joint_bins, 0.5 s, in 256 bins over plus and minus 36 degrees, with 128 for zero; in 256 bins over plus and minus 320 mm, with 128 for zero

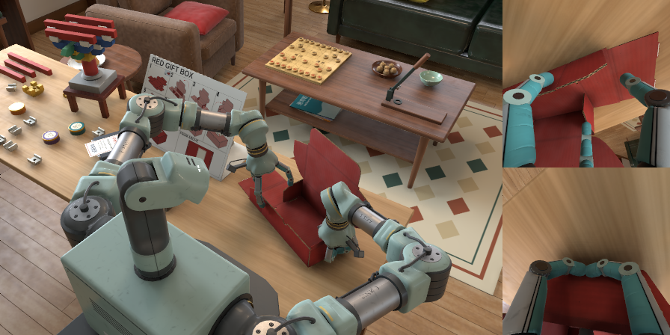R joints 83 24 -98 93 -133 91 97, 540 -94 754, 15 -1 -99, -61 78 -10, 11, tips 0 -8 132, 4 4 132, -23 13 132. L joints 93 35 -105 86 -107 74 106, 589 172 809, 14 -18 -97, 23 96 -15, 112, tips 0 64 148, 56 -30 148, -56 -32 148. Torso joints 269. Base. Camera -249 -412 1806, 59 46 -67, 61 -79 0

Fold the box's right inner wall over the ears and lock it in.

128 128 128 129 128 128 128 13 128 128 128 128 128 128 128 128 128 128 129 128 129 128 127 129 232 128 128 128 128 128 128 127 128 128 128 128 128 128
